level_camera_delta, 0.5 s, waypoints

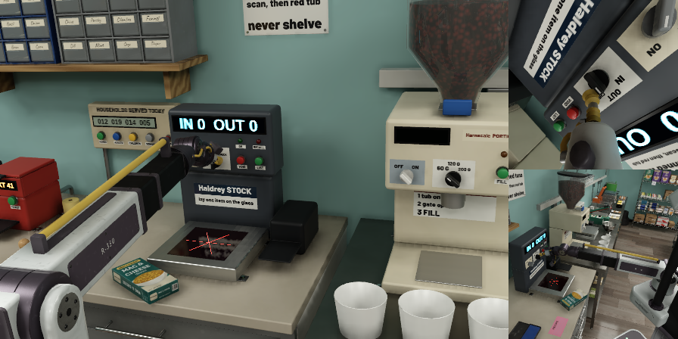R -132 494 1584, 31 42 85, -67 -53 51, 40. Camera 1646, -2 32 95, 100 6 0

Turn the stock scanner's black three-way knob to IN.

R486491506
